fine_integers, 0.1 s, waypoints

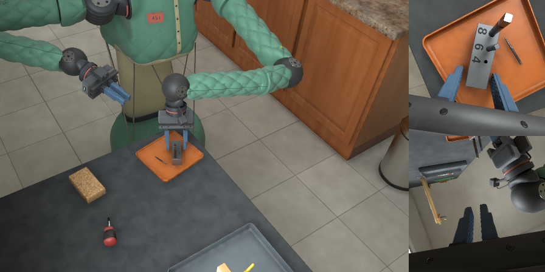R 609 -345 207, 86 47 -23, -48 88 1, 13. L 695 -211 20, 27 -12 -96, -41 -91 0, 46. Camera 1574 -622 1057, -60 36 -71, 47 88 5
60927,-34487,20685,-4372,17592,3638,1262,69520,-21094,2050,29812,-6376,4474,4572

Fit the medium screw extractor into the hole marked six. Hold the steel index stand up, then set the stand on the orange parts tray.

60898,-34398,20693,-4402,17591,3585,1262,69495,-21076,2087,29794,-6385,4589,4572
